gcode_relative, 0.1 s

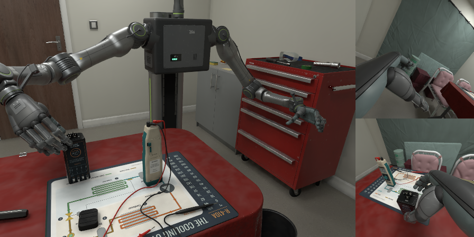R 643 -667 157, -6 58 -81, 100 9 0, 81, tips 18 6 148, 25 104 149, 5 106 149, -15 107 145, -33 105 130. L 687 372 42, 36 -89 -29, -92 -29 -26, 114, tips 18 13 147, 25 -124 148, 5 -124 149, -15 -125 145, -33 -123 122. Camera 1369 -644 478, -83 41 -37, 44 90 2

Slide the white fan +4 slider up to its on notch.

T1 G91 G1 X-0.2 Y5.2 Z-9.3 A0.0 B0.0 C0.0 S74.9
T1 M100 (thumb) 0.0 1.3 0.1
T1 M100 (index) 0.0 -2.1 0.0
T1 M100 (middle) 0.0 -1.1 0.0
